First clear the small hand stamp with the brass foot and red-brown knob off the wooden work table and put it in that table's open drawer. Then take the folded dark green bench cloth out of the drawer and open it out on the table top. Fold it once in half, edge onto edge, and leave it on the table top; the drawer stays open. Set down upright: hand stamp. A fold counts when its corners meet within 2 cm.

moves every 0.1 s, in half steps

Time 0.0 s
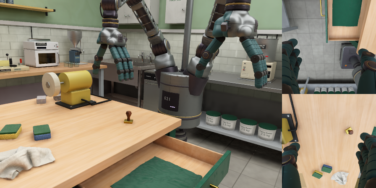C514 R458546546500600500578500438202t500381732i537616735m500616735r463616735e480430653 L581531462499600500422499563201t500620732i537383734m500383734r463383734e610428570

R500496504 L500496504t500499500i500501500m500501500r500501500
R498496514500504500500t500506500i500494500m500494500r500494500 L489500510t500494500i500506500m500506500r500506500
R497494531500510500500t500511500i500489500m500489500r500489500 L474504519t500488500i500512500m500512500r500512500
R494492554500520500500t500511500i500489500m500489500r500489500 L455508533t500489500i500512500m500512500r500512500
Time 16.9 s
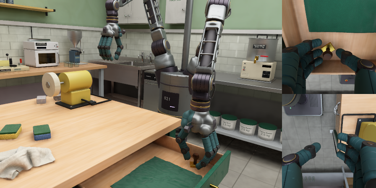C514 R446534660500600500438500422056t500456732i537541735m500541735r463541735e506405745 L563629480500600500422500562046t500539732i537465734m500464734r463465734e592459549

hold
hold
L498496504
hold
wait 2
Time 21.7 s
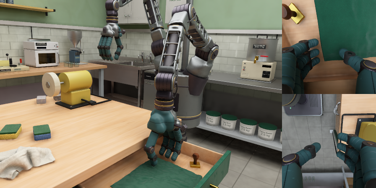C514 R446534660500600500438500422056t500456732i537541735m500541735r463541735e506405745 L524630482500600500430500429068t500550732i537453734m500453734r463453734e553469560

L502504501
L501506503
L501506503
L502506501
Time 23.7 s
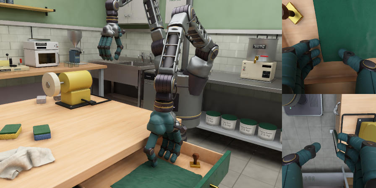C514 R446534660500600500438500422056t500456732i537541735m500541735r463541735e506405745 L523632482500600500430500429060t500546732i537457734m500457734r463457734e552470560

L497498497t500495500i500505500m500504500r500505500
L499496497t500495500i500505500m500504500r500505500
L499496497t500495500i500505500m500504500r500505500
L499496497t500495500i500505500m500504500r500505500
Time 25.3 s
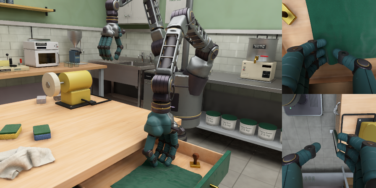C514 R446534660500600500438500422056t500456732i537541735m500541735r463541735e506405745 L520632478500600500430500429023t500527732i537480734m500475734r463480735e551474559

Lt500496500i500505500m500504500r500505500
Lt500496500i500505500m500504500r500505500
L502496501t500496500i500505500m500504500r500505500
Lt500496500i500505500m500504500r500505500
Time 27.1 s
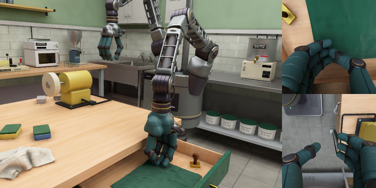C514 R446534660500600500438500422056t500456732i537541735m500541735r463541735e506405745 L521632478500600500430500429000t500515732i537498733m500487736r463498733e551474559

L502478501
L503476499
L502464495
L505452489
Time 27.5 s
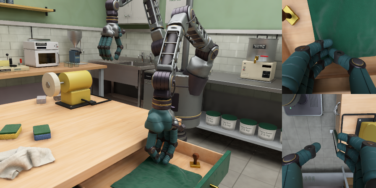C514 R446534660500600500438500422056t500456732i537541735m500541735r463541735e506405745 L521627478500600500430500429000t500514732i537500732m500486736r463500733e552471560

L505440485
L506440485
L505450489
L506462492
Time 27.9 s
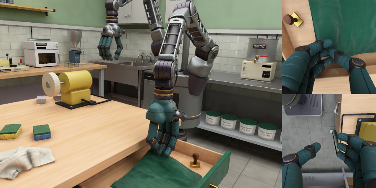C514 R446534660500600500438500422056t500456732i537541735m500541735r463541735e506405745 L522617475500600499430500429000t500514732i537500732m500486736r463500733e554465561

L504478495
hold
hold
hold
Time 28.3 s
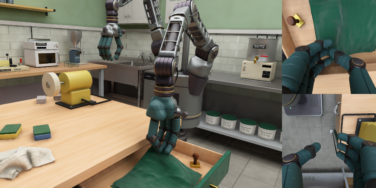C514 R446534660500600500438500422056t500456732i537541735m500541735r463541735e506405745 L522613474500600500430500429000t500514732i537500732m500486736r463500733e555465561

L502496501
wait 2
L501476498
L502454495
L503426488
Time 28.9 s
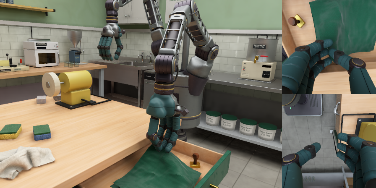C514 R445534660500600500438500422056t500456732i537541735m500541735r463541735e506405745 L522611473500600500430500429000t500514732i537500732m500486736r463500733e555462562

L503412488
L500402485
L499400487
L495398491
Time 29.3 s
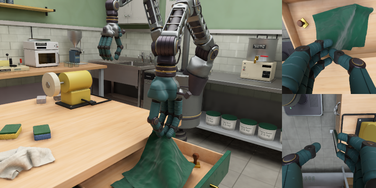C514 R446534660500600500438500422056t500456732i537541735m500541735r463541735e506405745 L522590470500600499430499429000t500514732i537500732m500486736r463500733e558455565

L485398500503502499500
L471400511501506498500
L462404522501508498500
L450410535500508500500
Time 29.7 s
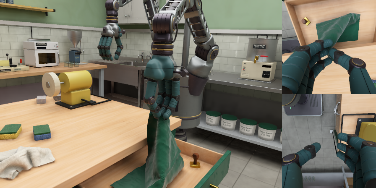C514 R446534660500600500438500422056t500456732i537541735m500541735r463541735e506405744 L517570472500600500427500431000t500514732i537500732m500486736r463500733e559448570

L441418544500510500500
L431436557501512498500
L427452566501512498500
L425470572503512499500
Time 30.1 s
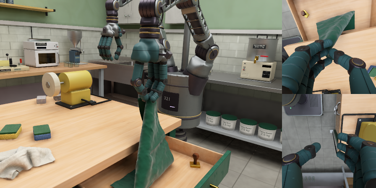C514 R446534660500600500438500422056t500456732i537541735m500541735r463541735e506405744 L503556483500600499422499437000t500514732i537500732m500486736r463500733e555442579

L425482576503512499500e474494530
L426496579502512501500
L426504579502512501500
L426508579502512501500
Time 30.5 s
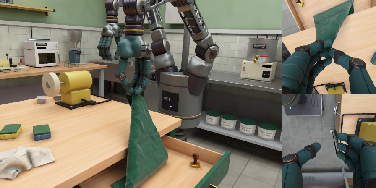C514 R445534660500600500438500422056t500456732i537541735m500541735r463541735e506405744 L489555497500600499418500443000t500514732i537500732m500486736r463500733e550439587

L427510581502512501500
L430512580500512500500
L433514582500512500500
L434516585502512501500
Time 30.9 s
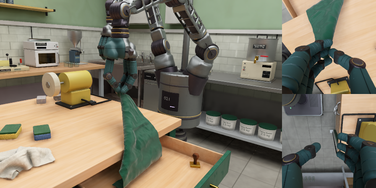C514 R445534660500600500438500422056t500456732i537541735m500541735r463541735e506405744 L471558516501600499412500452000t500513732i537500732m500486736r463500733e543438595

L438518586501512503500
L440518585501514503500
L443522589502514501500
L445524589502512501500
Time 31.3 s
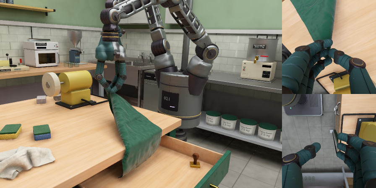C514 R445534660500600500438500422056t500456732i537541735m500541735r463541735e506405744 L458563534501600499408500460000t500513732i537500732m500486736r463500733e537438604

L448526588502512501500
L452528588501514503500
L456534590501514503500
L465538585501510503500
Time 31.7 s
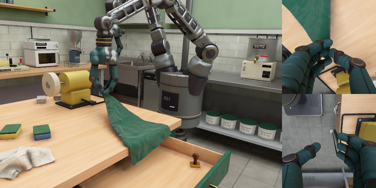C514 R445534660500600500438500422056t500456732i537541735m500541735r463541735e506405744 L447570553500600500405500469000t500513732i537500732m500486736r463500733e531439612

L474542578500508500500
L483548573500508500500
L490552572502508501500e472514543
L494554567501506503500
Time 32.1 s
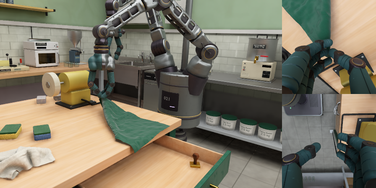C514 R445534660500600500438500422056t500456732i537541735m500541735r463541735e506405744 L442581569501600500403501475000t500513732i537500732m500486736r463500733e526441621

L498554569501506503500
L499552567500506500500e472520543
L499550563500506500500e470524548
L498540549e476520535
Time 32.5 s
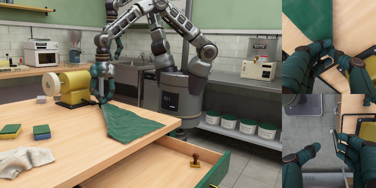C514 R446534660500600500438500422056t500456732i537541735m500541735r463541735e506405744 L441592581501600500402500478000t500513732i537500732m500486736r463500733e521444630

L501526533502502501500e486514516
L502510516502502501500e494508504
L502502505
hold
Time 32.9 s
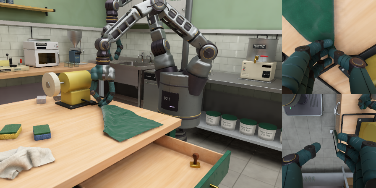C514 R445534660500600500438500422056t500456732i537541735m500541735r463541735e506405744 L440597587500600500402500480000t500513732i537500732m500486736r463500733e519446633

hold
hold
hold
L504496500
hold
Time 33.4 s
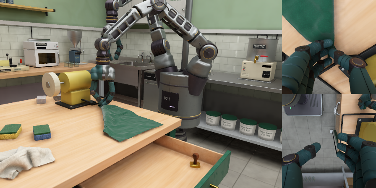C514 R445534660500600500438500422056t500456732i537541735m500541735r463541735e506405744 L440597587500600500402500480000t500513732i537500732m500486736r463500733e519446633

hold
L503496499
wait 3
L504498502t500492496i500498500m500509496r500498500
L504500502t500505498i500485502m500497498r500485502
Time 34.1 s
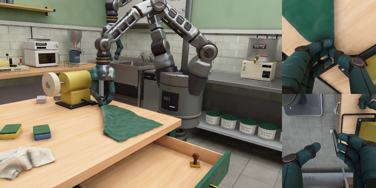C514 R445534660500600500438500422056t500456732i537541735m500541735r463541735e506405744 L441597587500600500402500480000t500513732i537499732m500486736r463499733e520445632

L502502501t500522500i500472502m500485498r500468502
L503502499t500527500i500465502m500475499r500463502
L503502499t500525501m500476500
L504502500t500515500i500483500r500485500
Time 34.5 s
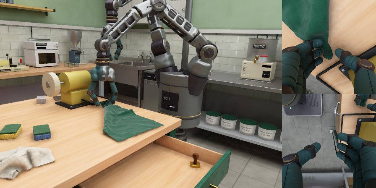C514 R445534660500600500438500422056t500456732i537541735m500541735r463541735e506405744 L440598587500600500402500480047t500538732i537465734m500463734r463463735e519446632

Li500492500
Li500494500
L502478501
L502454501t500501500i500497500
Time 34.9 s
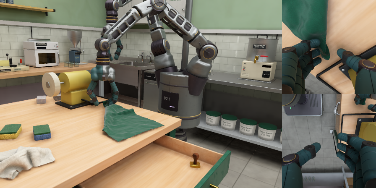C514 R445534660500600500438500422056t500456732i537541735m500541735r463541735e506405744 L441598587500600500402500480055t500543732i537459734m500459734r463459735e519446632

L505424498499502502500i500499500
L511410494500508500500i500501500
L527420483501520498500
L541446472501530498500
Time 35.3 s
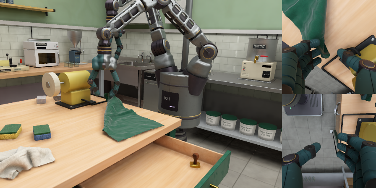C514 R445534660500600500438500422056t500456732i537541735m500541735r463541735e506405744 L444580585500600500401500490056t500543732i537459734m500459734r463459735e527437633

L550472465501536498500
L550486465501538498500
L549490467501538498500
L549492467501538498500
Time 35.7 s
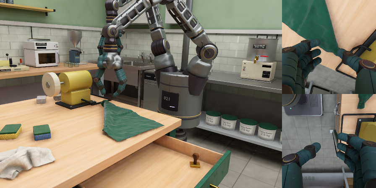C514 R445534660500600500438500422056t500456732i537541735m500541735r463541735e506405744 L453578579500600499401500515056t500543732i537459734m500459734r463459735e534431626

L550490465501538498500
L552492466501538498500
L549490467501536498500
L549490467503536499500
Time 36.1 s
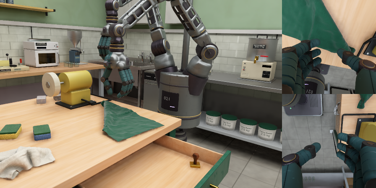C514 R445534660500600500438500422056t500456732i537541735m500541735r463541735e506405744 L462577571500600499409500542056t500543732i537459734m500459734r463459735e542426618

L549490467503536499500
L549492467501536498500
L549492467501536498500
L549492467500536500500
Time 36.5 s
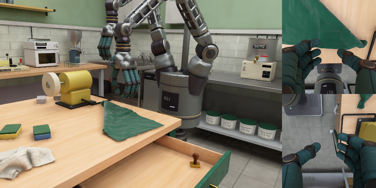C514 R445534660500600500438500422056t500456732i537541735m500541735r463541735e506405744 L473576563500600500426500568056t500543732i537459734m500459734r463459735e550423611

L549494467500538500500
L548496466501538498500
L546498466501536498500
R502498496 L544500465501536498500
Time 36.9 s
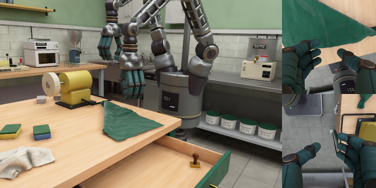C514 R445534660500600500438500422056t500456732i537541735m500541735r463541735e506405744 L482576557500600500446500584056t500543732i537459734m500459734r463459735e558422604

R502504481 L546502466501536498500
R501512459 L546504466501536498500
R499522432 L544506465502536501500
R496528411 L542508464502536501500
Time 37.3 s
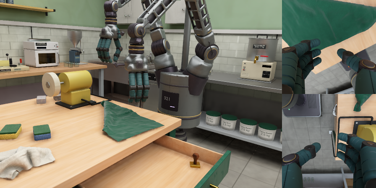C514 R445538650501600500438501422056t500456732i537541735m500541735r463541735e502404737 L492577549500600500474500597056t500543732i537459734m500459734r463459735e565421597

R496534400 L542506464500536500500
R496536395 L542504464501538498500
R498536396 L543504467501538498500
R496536395 L544506465500536500500
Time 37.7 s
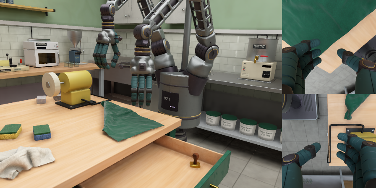C514 R443546628501600502438502422056t500456732i537541735m500541735r463541735e491406716 L500579541500600500502500600056t500543732i537459734m500459734r463459735e572422591

R495538397 L543506467500536500500
R497540398 L544506465501536498500
R497550403 L542506464501536498500
R498562410 L542506464500536500500
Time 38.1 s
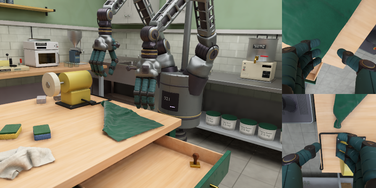C514 R442557607501600502438502422056t500456732i537541735m500541735r463541735e484411695 L509581533500600500530500596056t500543732i537459734m500459734r463459735e578423585

R499576423 L541506466500536500500
R500584435 L543504467500536500500
R499586447 L540504469500534500500
R501582459 L536504472501532498500
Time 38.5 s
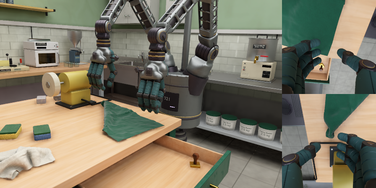C514 R442575593501600502438502422056t500456732i537541735m500541735r463541735e478419676 L517583526499600500554500584056t500543732i537459734m500459734r463459735e585425580

R500564471 L527502479501524498500
R499542482 L517500486500516500500
R499518493 L511498494
L504496500498502499500
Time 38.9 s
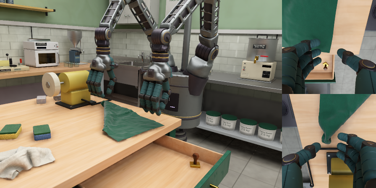C514 R442583590500600501438501422056t500456732i537541735m500541735r463541735e475424668 L520583523499600500562500578056t500543732i537459734m500459734r463459735e588426577

L501496503
hold
hold
hold
hold
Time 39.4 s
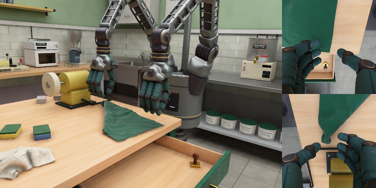C514 R442583590500600500438500422056t500456732i537541735m500541735r463541735e475424669 L520583523500600500562500578056t500543732i537459734m500459734r463459735e588426578

L498498504
hold
R498498504
hold
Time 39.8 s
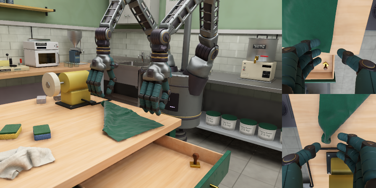C514 R441583590500600500438500422056t500456732i537541735m500541735r463541735e475424669 L520584523500600500562500578056t500543732i537459734m500459734r463459735e587426578

R501496503
R505502504 L503502497500502500500
R507514510497500501500 L505514489499506502500
R508528517497500503500 L509528480497512501500
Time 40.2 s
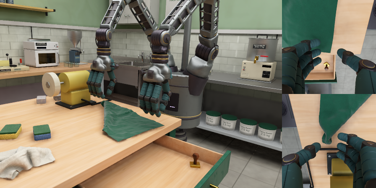C514 R442585591500600500438500422056t500456732i537541735m500541735r463541735e475424669 L520585522500600499564501577056t500543732i537459734m500459734r463459735e587427577

R508538521497500503500 L511538474497518503500
R509540519497500503500 L509540475497516503500
R506538516 L508538482497512503500
R502532510 L504532491
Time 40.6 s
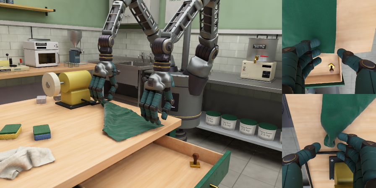C514 R443593594498600497438497422056t500456732i537541735m500541735r463541735e475425668 L522594517499600498572502569056t500543732i537459734m500459734r463459735e586432572

R502528505 L503526499
R503518503 L501518503
hold
L502498501
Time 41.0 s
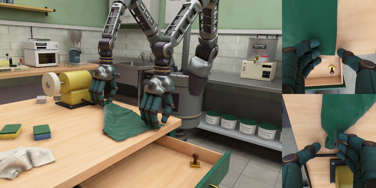C514 R443598595498600497438497422056t500456732i537541735m500541735r463541735e474427666 L522599516498600497572503569056t500543732i537459734m500459734r463459735e585433570

hold
hold
R500498500
R500500500 L501498503
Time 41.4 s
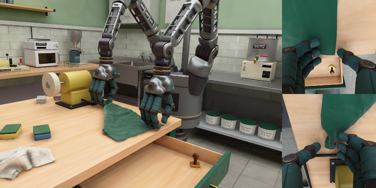C514 R443598595498600497438497422056t500456732i537541735m500541735r463541735e474427666 L522599516498600497572503569056t500543732i537459734m500459734r463459735e585433570

Rt500504500i500495500m500495500r500495500 L501500503t500495500i500504500m500505500r500505500
R501498503
Rt500504500i500495500m500495500r500495500 Li500504500r500505500
Rt500504500i500495500m500495500r500495500 Lt500496500i500504500m500505500r500505500
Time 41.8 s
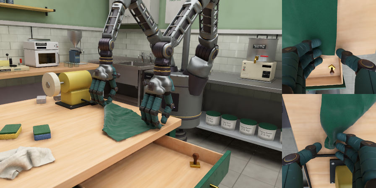C514 R443598595498600497438497422048t500460732i537536735m500536734r463536734e474427665 L522599516498600497572503569047t500539732i537463734m500464734r463464734e585434570

Rt500504500i500495500m500495500r500495500 Lt500496500i500504500m500505500r500505500
Rt500504500i500495500m500495500r500495500 Lt500496500i500504500r500505500
Rt500504500i500495500m500495500r500495500 Lt500496500i500504500m500505500r500505500
Rt500504500i500495500m500495500r500495500 Lt500496500i500504500m500505500r500505500
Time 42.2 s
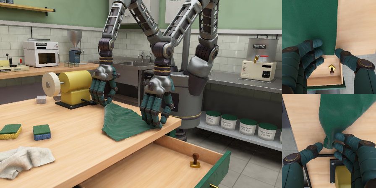C514 R443598595498600497438497422037t500465731i537530735m500530734r463530734e474427665 L522599516498600497572503569037t500535732i537468734m500469734r463470734e585434570

Rt500504500i500495500m500495500r500495500 Lt500496500i500504500r500505500
Rt500504500i500495500m500495500r500495500 Lt500496500i500504500m500505500r500505500
Rt500504500i500495500m500495500r500495500 Lt500496500i500504500m500505500r500505500
Rt500504500i500495500m500495500r500495500 Lt500496500i500504500r500505500
